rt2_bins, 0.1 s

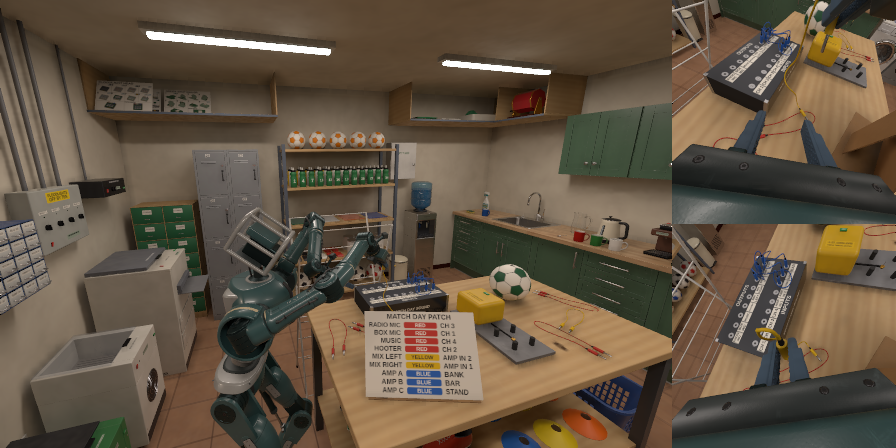R 545 225 369, 44 50 -74, 74 -67 -1, 13. L 378 171 297, 69 47 -55, 55 -83 -1, 50. Base. Camera 390 -1006 862, -5 97 -23, 100 5 -1

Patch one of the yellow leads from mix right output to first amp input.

0 125 124 143 127 125 127 255 131 128 110 128 127 129 140 128 128 128
